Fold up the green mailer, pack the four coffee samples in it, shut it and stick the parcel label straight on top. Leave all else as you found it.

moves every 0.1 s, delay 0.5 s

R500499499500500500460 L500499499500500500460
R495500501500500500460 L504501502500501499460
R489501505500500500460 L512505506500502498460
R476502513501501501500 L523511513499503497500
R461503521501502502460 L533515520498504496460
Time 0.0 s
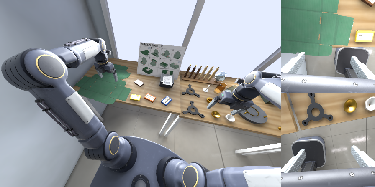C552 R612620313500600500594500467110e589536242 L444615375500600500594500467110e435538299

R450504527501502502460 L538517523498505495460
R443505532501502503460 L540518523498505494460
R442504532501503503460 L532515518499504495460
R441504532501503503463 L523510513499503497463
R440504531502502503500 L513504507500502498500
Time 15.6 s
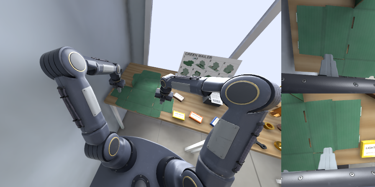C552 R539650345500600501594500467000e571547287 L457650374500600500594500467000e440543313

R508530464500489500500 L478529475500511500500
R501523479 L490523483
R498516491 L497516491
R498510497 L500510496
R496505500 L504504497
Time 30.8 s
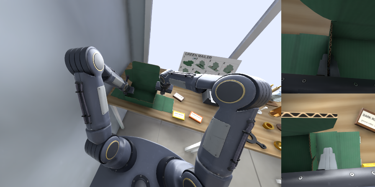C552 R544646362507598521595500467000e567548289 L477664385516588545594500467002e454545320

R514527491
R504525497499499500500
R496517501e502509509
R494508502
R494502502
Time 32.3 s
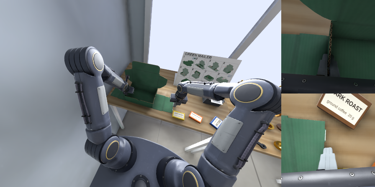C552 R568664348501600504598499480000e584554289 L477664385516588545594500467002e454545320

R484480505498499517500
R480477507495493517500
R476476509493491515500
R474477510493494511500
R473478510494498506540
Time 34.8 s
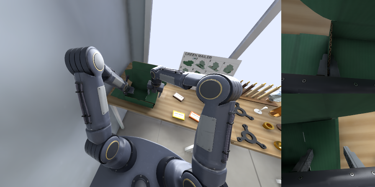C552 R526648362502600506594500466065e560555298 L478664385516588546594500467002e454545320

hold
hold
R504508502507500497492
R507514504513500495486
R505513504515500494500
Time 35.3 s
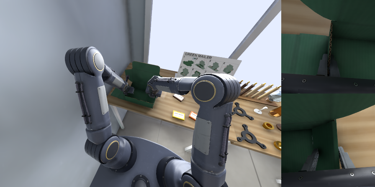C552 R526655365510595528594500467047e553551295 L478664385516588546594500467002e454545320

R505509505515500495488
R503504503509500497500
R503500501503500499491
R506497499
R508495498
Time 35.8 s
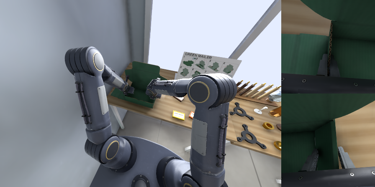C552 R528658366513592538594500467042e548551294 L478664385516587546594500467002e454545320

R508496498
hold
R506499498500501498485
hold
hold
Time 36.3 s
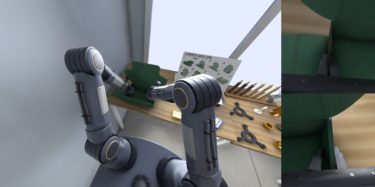C552 R529660367517585550594501467027e537550290 L478664385516587546594500467002e454545320

hold
R501503500
R501507500
R501511500
R501515500
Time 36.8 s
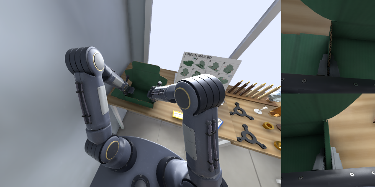C552 R531659366517585550594501467013e537549289 L478664385516587546594500467002e454545320

R501515500
R501516500
R501517500499500500504
R501519500
R501520500
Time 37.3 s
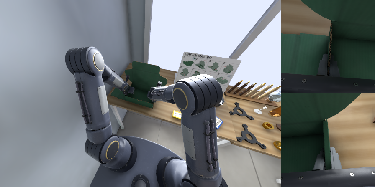C552 R531660366517584551594501467011e536550290 L478664385516587546594500467002e454545321

hold
hold
hold
hold
hold
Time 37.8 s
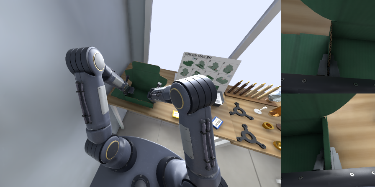C552 R531662367517585550594501467011e535551291 L478664385516587546594500467002e454546321

hold
R502516502504500497492
hold
hold
hold
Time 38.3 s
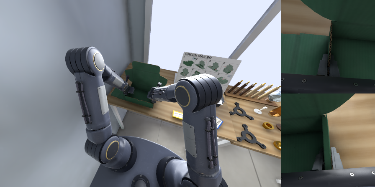C552 R531663366515587547594501467015e539551293 L478664385516587546594500467002e454546321

hold
hold
hold
R502516503504500498510
hold
hold
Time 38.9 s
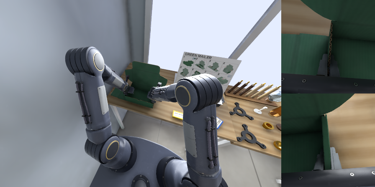C552 R531663366516587547594501467010e539551293 L478664385516587546594500467002e454546321

hold
R502516503504500497492
hold
hold
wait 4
R502503503504500497508
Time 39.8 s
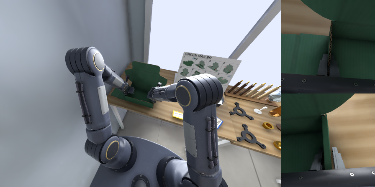C552 R531663366516587547594501467020e539551293 L478664385516587546594500467002e454546321

R502492503
R502487503
R501487502
R500492501
hold
hold
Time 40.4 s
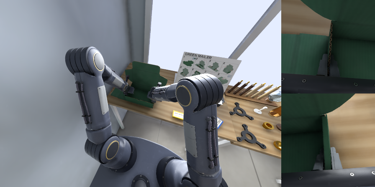C552 R531662365516587547594501467012e540551292 L478664385516587546594500467002e454545321

R499500500501500500489
hold
R500501499
hold
hold
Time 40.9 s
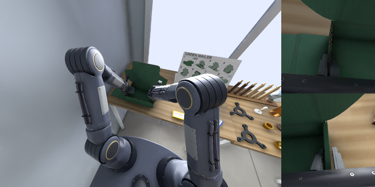C552 R532658366518585550594500467020e538548289 L478664385516587546594500467002e454545320

hold
R500501500
R500506500
R500512500
R500516500499500500497
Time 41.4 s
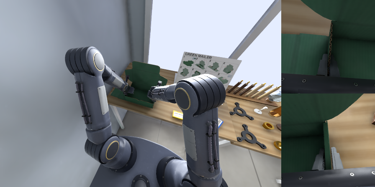C552 R531658366518584551594500467010e537548288 L478664385516587546594500467002e454545320

R500515500499500500503
R500513500e496507507
R500515500500500500504
R500518500
R501519500
R501518501
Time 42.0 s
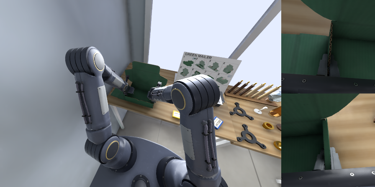C552 R532661366518584551594500467010e535550290 L478664385516587546594500467002e455545321

R502517501
hold
hold
hold
hold
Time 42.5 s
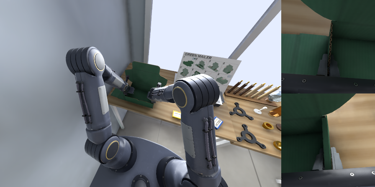C552 R531663366516586549594501467014e537551292 L478664385516587546594500467002e455546321

R502506502504500497493 L499508497498500501527
R502497502 L499504497
R501496503 L499501497497500501500
R501497502 L499496497496500502500
L499478495494501503500
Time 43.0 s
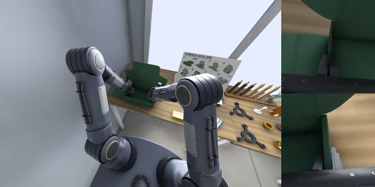C552 R531663366515587547594501467014e540551293 L478664385516587546594500467002e455546321

L500458495494501502500e474486475
L499450495493500502500e475487472
R502500500 L499457496493500503470e484491479
R511500501 L497474501492501503500e492498494
R522500502 L492493506491503503500
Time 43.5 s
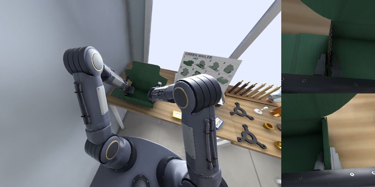C552 R532661365517585549594500467010e537550290 L477663384515589543594500467018e454545319

R533500503 L488507511490504504500
R541500504 L487514513490504505500
R543500503 L486517514490504505500
R542500503 L486517514490504504500
R536500503 L486517513490504504500
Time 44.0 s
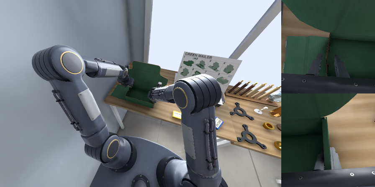C552 R533661366517585550594500467009e537550290 L476643383511594532594500466029e444539308

R527500502 L486518513491504504500
R514502501501499500500 L488521511492503504500
R505504500 L492524508495502503500
L497525503498501502500
L500523501
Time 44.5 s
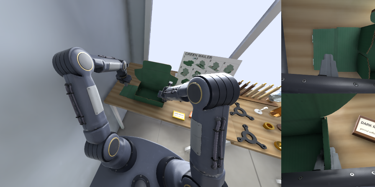C552 R553661367517585550594500467009e549549291 L469649390505599513591500459000e445547321

L501514499500500500500
hold
hold
hold
L502501498
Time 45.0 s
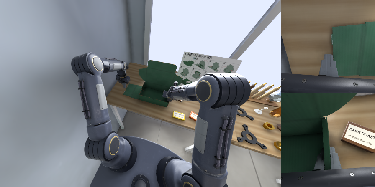C552 R560662368517585550595501468009e554549291 L464661395500600500589500455000e447558332

L503502497
L505502497
L506500498
L506498498
L506495498501500499500
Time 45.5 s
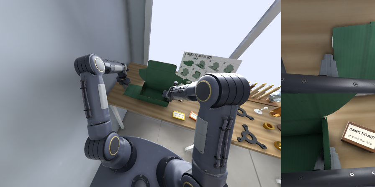C552 R560662368517585550595501468009e554549291 L464665395500600500589500455000e447560334

L505491498507500496500
L505489497513499493500
L506487496514495493500
L507486496512489493500
L509485495505487493500
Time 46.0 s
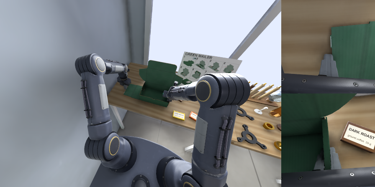C552 R560662368517585550595500468009e554549291 L466665395499600500589501455000e448560334

L511484495499487491500
L513482494493494489500
L516480494489502488500
L521477493485507489500
L525476492484509492500
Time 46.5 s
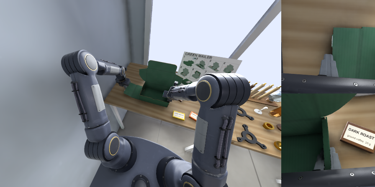C552 R561662368517585550595500468009e554549292 L466660394507598519593500463000e445552326

L527477491488506497500
L528477491491502500540
L528480490495501500540
L527483490499500500540
L528487490500500500540
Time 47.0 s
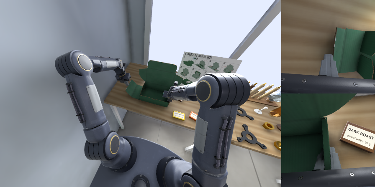C552 R561662368517585550595500468009e554549292 L474649391524597503593478470000e440552324

L527491490500500500540
L524495491501500502540
L522497492502500505540
L520502493503500507526
L517506494503500508500
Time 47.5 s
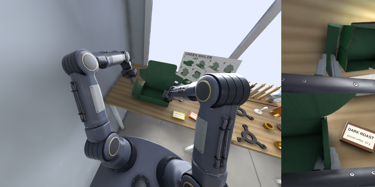C552 R561662368517585550595500467009e554549292 L487639387524597492592475469015e445551325

L517510494503500509500
L517513494503500510500
L514515495503500509500
L510516496503500508474
L509515496505500504500
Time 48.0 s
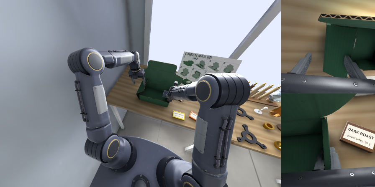C552 R561662368517585550595500467009e554549292 L498637383518598494593481468077e452549324

L510515496508500500500
L508514499512500497500
L506514502514500495483
L502515505516500495500
L500515506515500495500
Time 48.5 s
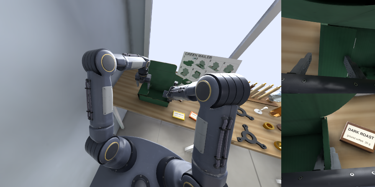C552 R560662368517585550595500467009e554549292 L506645380501600501595499468077e463549325

L499510504509500497500
hold
hold
hold
L498507504507500498492
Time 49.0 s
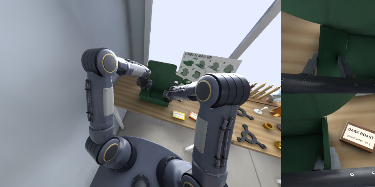C552 R561662368517585550595500467009e554549292 L509652381507597522595500468046e465547321

L497513507513500496486
L498514506516500496500
L500509505515500496484
L499502503509501497500
L497498502504500499489
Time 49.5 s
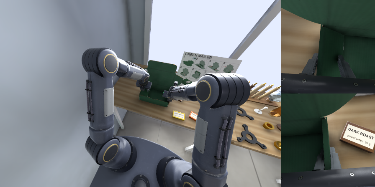C552 R560662368517585550595500468009e554549292 L509655383510595530595500468046e466546321

L493494502
L491492503
hold
hold
L497498501500500501490
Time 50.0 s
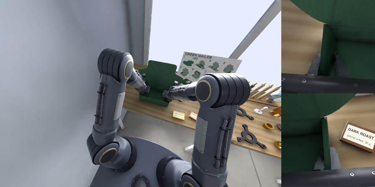C552 R560662368517585550595500467009e554549292 L508660385517585550595500467028e480545316

L497498501500500501490
L498499500501500501491
L498499500501499501492
L499503500
L500508500
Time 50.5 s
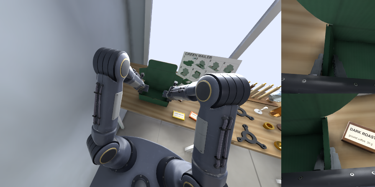C552 R559662368516585550595502468009e554549292 L506658386518585550595500467021e477544315

L501511499
L501512499500500501497
L501515499
L501516499
L501516499499500500504
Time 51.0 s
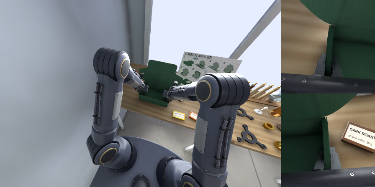C552 R560662368516585550595501468009e554549292 L506658386517585550595500468011e477544315

L501519499
L501519499
hold
L502518500
hold
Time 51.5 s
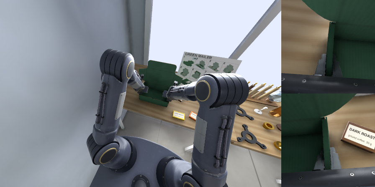C552 R560662369517585550595500468009e554549293 L506662387517585550595500468009e481547317

hold
hold
hold
R500501499500500500521 L502505501504500499516
R499494499 L502491501503500499500
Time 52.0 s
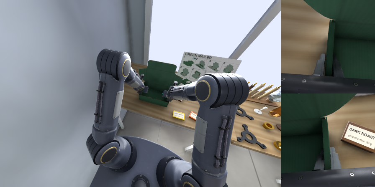C552 R560662369517585550595500468009e554550293 L505663387516586548595500467013e478547319

R499470500 L502468501500499500500
R500446498501500500540 L499447501496499502521
R513444488500503501540 L486442501495500502500
R529459477497506502540 L470453502495500502500
R542480469495509503537 L456473504
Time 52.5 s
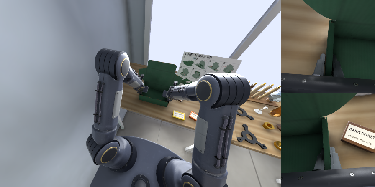C552 R560661368517585549595500467009e554549292 L505662386517587547594500467013e477546319

R551496462494511504500 L448489505
R554504459494511504500 L455499504
R555504459494512504500 L469500503
R556503458494512505500 L484499501
R555503459494512505500
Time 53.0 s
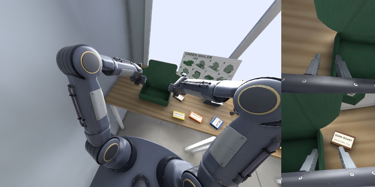C552 R566641364518586548593501463050e568540277 L500640387514590541595500468034e455540312

R554503459494512504500
R554503459494512503500
R553503460494511503500
R554504459494512504500
R551510461494512504500
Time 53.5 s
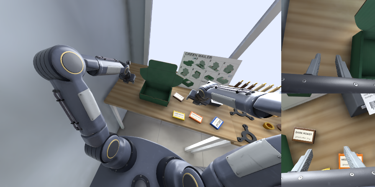C552 R597641340519592533582503443075e582537261 L480638389514590540595500468034e444539308

R545517466495510503500
R528523478496506502500
R511525490
R502516498
hold
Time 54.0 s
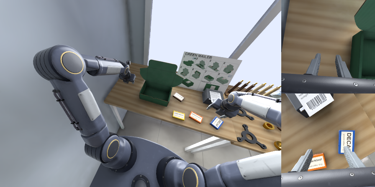C552 R625643319518597518567502426075e590538251 L480638389513590541595500468034e444539308

hold
hold
hold
hold
L499500500
